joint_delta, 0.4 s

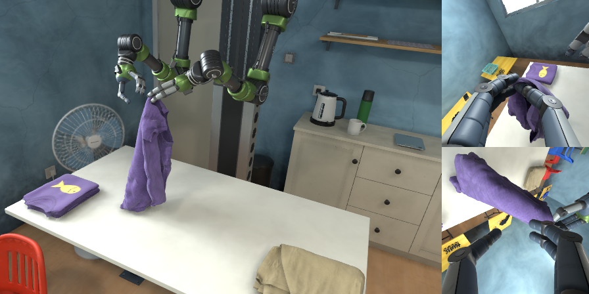R joints 11 0 127 10 -98 -88, 531 -179 431, 46 69 -55, -24 70 68, 46, tips 0 -32 145, 12 31 146, -12 31 146. L joints -11 14 108 53 -103 25, 595 -40 465, 61 -66 -43, -78 -43 -44, 0, tips 0 7 146, 12 -3 148, -12 -5 146. Torso joints 838. Base. Camera 1487 611 798, -83 -36 -42, -42 90 7

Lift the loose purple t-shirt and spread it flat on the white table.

R550471443615485613501t500500500i500501500m500500500 L469503546379487534500t500472483i500523487m500520489 B500500500
